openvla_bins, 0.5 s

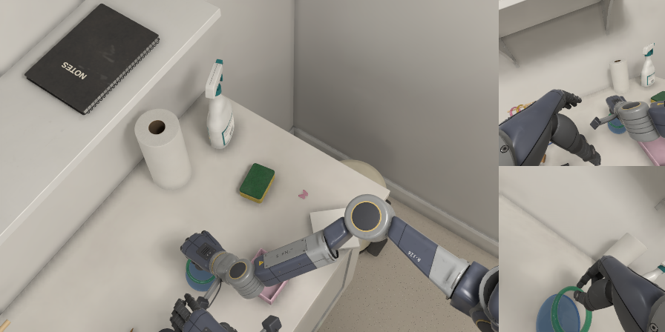R -143 226 1567, -22 25 94, -71 -71 2, 0, tips 15 36 124, 16 54 125, 6 45 62, -10 43 56, -22 42 51. L -80 305 1286, -1 3 100, 82 57 -1, 96, tips 15 12 123, 21 -106 124, 4 -106 125, -13 -107 122, -28 -104 102. Camera 1523, -5 -49 -87

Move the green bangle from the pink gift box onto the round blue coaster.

127 141 146 120 135 124 0 128 127 128 128 130 129 128 128 128 128 128 128 128 128 128 128 128 128 128 128 128 255 128 128 128 128 128 128 128 128 128 128 128 128 128 128 128
